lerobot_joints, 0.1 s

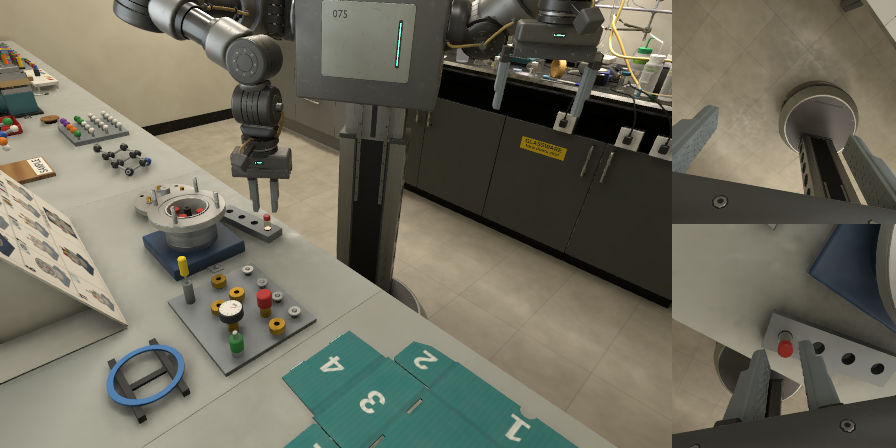R joints 102 17 -113 109 -68 4 -11, 472 -124 80, 0 0 -100, 22 -98 0, 27. L joints -26 139 40 121 -67 37 157, 424 345 324, 0 0 -100, 0 -100 0, 110. Torso joints 753. Base. Camera 1168 205 517, -82 -21 -53, -26 96 3
{"right_j1.pos": 101.6, "right_j2.pos": 16.6, "right_j3.pos": -113.2, "right_j4.pos": 109.5, "right_j5.pos": -67.5, "right_j6.pos": 4.3, "right_j7.pos": -11.4, "right_grip.pos": 25, "left_j1.pos": -26.3, "left_j2.pos": 139.2, "left_j3.pos": 40.4, "left_j4.pos": 120.7, "left_j5.pos": -67.1, "left_j6.pos": 37.3, "left_j7.pos": 156.9, "left_grip.pos": 100, "t1.pos": 753.2, "forward.pos": 0.0, "left.pos": 0.0, "turn_left.pos": 0.0}

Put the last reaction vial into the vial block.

{"right_j1.pos": 100.8, "right_j2.pos": 16.5, "right_j3.pos": -113.5, "right_j4.pos": 109.1, "right_j5.pos": -67.2, "right_j6.pos": 3.6, "right_j7.pos": -11.7, "right_grip.pos": 25, "left_j1.pos": -26.3, "left_j2.pos": 139.2, "left_j3.pos": 40.4, "left_j4.pos": 120.6, "left_j5.pos": -67.1, "left_j6.pos": 37.3, "left_j7.pos": 156.9, "left_grip.pos": 100, "t1.pos": 753.1, "forward.pos": -0.1, "left.pos": 0.0, "turn_left.pos": 0.0}
